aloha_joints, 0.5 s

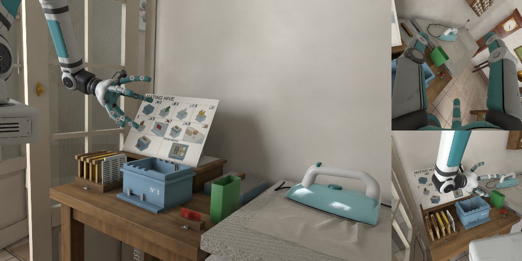R joints -40 23 129 -77 77 -110, 498 63 1149, 54 -78 -30, -84 -53 -13, 158, tips 0 -90 147, 85 -28 147, 53 73 147, -53 73 147, -85 -28 147. Torso joints 793. Base. Camera -1 -853 1227, 63 76 -15, 77 -63 5
[-0.706, 0.410, 2.259, -1.341, 1.341, -1.918, 1.00, 0.000, -0.090, 0.147, 0.085, -0.028, 0.147, 0.053, 0.073, 0.147, -0.053, 0.073, 0.147, -0.085, -0.028, 0.147, 0.793, 0.000, 0.000, 0.000]

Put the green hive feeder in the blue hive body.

[-0.714, 0.417, 2.250, -1.335, 1.347, -1.920, 1.00, 0.000, -0.090, 0.147, 0.085, -0.028, 0.147, 0.053, 0.073, 0.147, -0.053, 0.073, 0.147, -0.085, -0.028, 0.147, 0.793, 0.019, -0.126, 0.002]
